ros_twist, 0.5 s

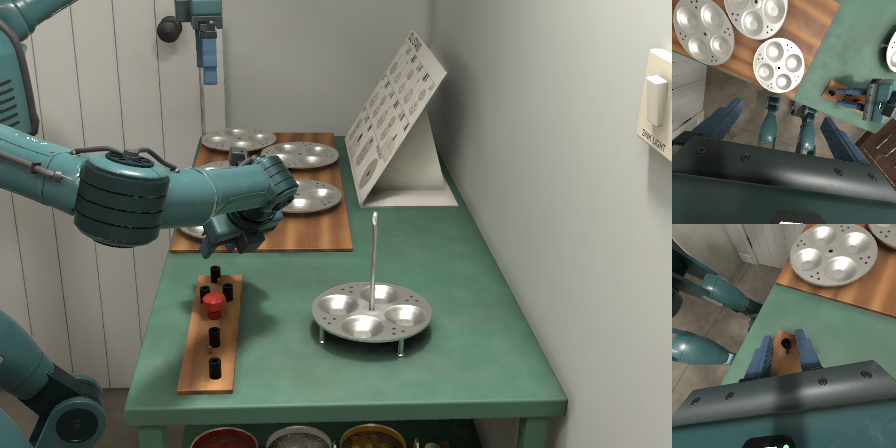R 414 -73 71, -29 64 -71, 91 41 0, 32. L 424 122 302, 0 0 -100, 0 -100 0, 110. Base. Camera 305 -1276 628, 22 89 -40, 97 -23 2

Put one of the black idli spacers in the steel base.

right_twist: {linear: {x: -0.007, y: 0.009, z: -0.025}, angular: {x: 0.00, y: 0.00, z: 0.00}}
right_gripper: {position: 0.032}
left_twist: {linear: {x: 0.000, y: 0.000, z: 0.000}, angular: {x: 0.00, y: 0.00, z: 0.00}}
left_gripper: {position: 0.110}
cmd_vel: {linear: {x: 0.000, y: 0.000}, angular: {z: 0.000}}
